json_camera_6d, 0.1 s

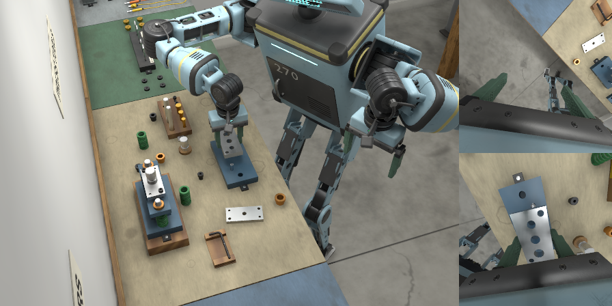R -1 -37 1540, 3 69 72, -96 21 -16, 58. L 329 15 1160, 4 69 72, -74 -47 49, 110. Base. Camera 2060, -4 -69 -72
{"right": {"position": [-0.001, -0.037, 1.540], "rotation": [0.261, 0.689, -0.676, -0.965, 0.208, -0.160], "gripper": 0.058}, "left": {"position": [0.329, 0.015, 1.160], "rotation": [-0.675, 0.551, -0.491, -0.737, -0.467, 0.489], "gripper": 0.110}, "base": [0.000, 0.000, 0.000]}

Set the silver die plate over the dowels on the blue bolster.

{"right": {"position": [0.009, -0.023, 1.548], "rotation": [0.294, 0.679, -0.672, -0.955, 0.232, -0.184], "gripper": 0.048}, "left": {"position": [0.329, 0.015, 1.159], "rotation": [-0.675, 0.550, -0.492, -0.737, -0.467, 0.489], "gripper": 0.110}, "base": [0.000, 0.000, 0.000]}
